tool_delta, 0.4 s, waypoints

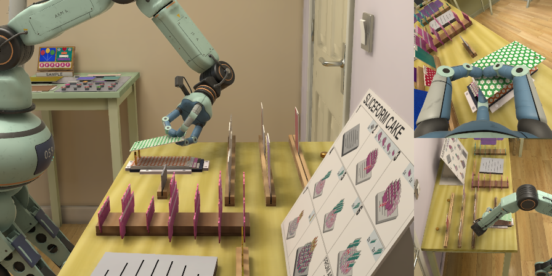R -82 384 1364, -41 44 -80, -44 67 60, 3, tips 0 -10 133, 9 3 133, -7 4 143. Base. Camera 463, -1 27 96, 100 2 0

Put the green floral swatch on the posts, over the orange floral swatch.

R493508504501500500497t500501500i499501500m507496495 B500500500
